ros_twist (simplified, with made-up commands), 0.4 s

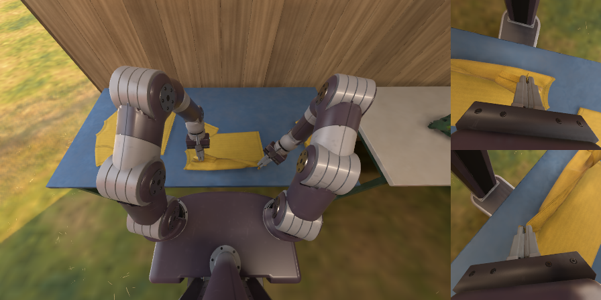R 324 -179 66, -16 50 -85, 67 69 28, 4. L 332 113 121, -30 -2 -95, -4 100 -1, 4. Base. Head 0 60. Camera 9 0 749, 50 0 -87, 0 -100 0

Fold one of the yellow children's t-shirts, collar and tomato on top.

right_twist: {linear: {x: 0.003, y: 0.000, z: -0.004}, angular: {x: 0.06, y: 0.28, z: -0.51}}
right_gripper: {position: 0.006}
left_twist: {linear: {x: 0.018, y: 0.001, z: -0.021}, angular: {x: 0.00, y: 0.11, z: 0.00}}
left_gripper: {position: 0.006}
cmd_vel: {linear: {x: 0.000, y: 0.000}, angular: {z: 0.000}}
head: {pan: 0.00, tilt: 0.00}
